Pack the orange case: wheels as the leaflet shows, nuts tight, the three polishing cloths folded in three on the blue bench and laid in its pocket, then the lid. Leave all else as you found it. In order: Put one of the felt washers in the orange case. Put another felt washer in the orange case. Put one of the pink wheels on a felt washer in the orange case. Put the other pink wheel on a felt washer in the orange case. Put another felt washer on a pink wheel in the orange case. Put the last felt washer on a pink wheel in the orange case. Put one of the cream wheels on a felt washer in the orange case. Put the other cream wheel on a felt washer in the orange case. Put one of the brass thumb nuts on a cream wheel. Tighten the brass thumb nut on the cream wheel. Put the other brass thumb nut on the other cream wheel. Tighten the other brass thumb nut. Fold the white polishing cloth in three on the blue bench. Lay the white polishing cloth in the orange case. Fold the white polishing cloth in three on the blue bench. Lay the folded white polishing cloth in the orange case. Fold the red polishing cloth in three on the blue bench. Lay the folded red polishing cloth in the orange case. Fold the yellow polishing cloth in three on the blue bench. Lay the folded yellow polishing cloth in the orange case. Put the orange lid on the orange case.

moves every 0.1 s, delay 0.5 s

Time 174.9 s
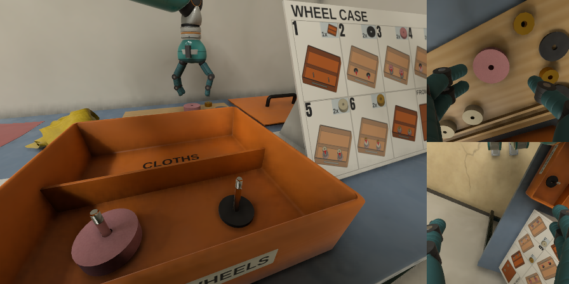C530 R546466244499600499430500572126t500425646i512574647m488574647e596436197 L485531387500600500598500480074t500546646i512455646m488456647e430465335 E545530

hold
hold
hold
L500504501
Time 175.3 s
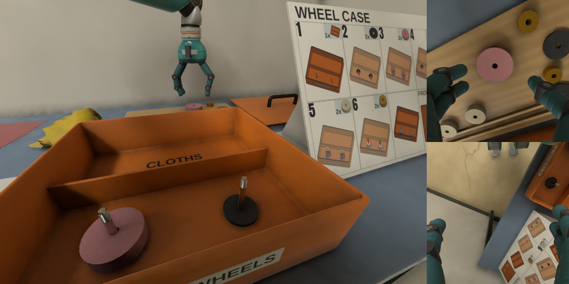C530 R547466244499600499430500572126t500425646i512574647m488574647e597436197 L485532387500600500598500480074t500546646i512455646m488456647e431465335 E545530

L499509501
L498514501
L498518501
L498519501
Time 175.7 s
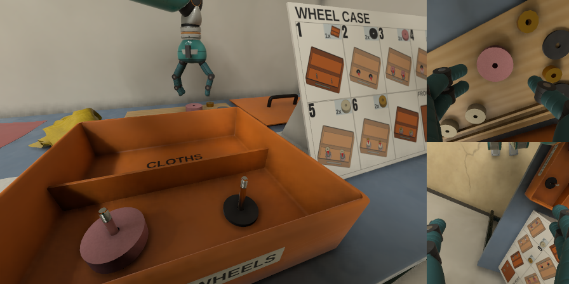C530 R547466244499600499430500572126t500425646i512574647m488574647e597436197 L485531387500600500598500480074t500546646i512455646m488456647e432465335 E545530

L499518501
L500515501
L500511500
L500506500
